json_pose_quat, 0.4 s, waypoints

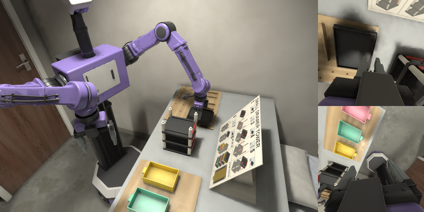R 473 -267 328, 0 0 -100, -58 -82 0, 94. L 540 313 84, 0 0 -100, 33 -94 0, 24. Base. Camera 941 -434 821, -55 57 -62, 75 65 -7
{"right": {"position": [0.473, -0.267, 0.328], "rotation": [0.001, -0.953, 0.302, 0.000], "gripper": 0.094}, "left": {"position": [0.540, 0.313, 0.084], "rotation": [0.001, -0.986, -0.167, -0.001], "gripper": 0.024}, "base": [0.000, 0.000, 0.000]}

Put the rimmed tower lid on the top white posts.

{"right": {"position": [0.474, -0.267, 0.328]}, "left": {"position": [0.540, 0.313, 0.049]}}
